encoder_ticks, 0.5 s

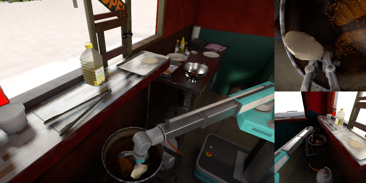R joints -60 216 216 -1 -86 -165, 518 800 848, 5 5 -100, 70 -71 0, 6. Torso joints 543. Camera 271 1164 1628, 47 -67 -57, -82 -57 0
1367,216,216,2034,1070,173,6,543

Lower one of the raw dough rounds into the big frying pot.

1366,216,216,2034,1070,173,8,533
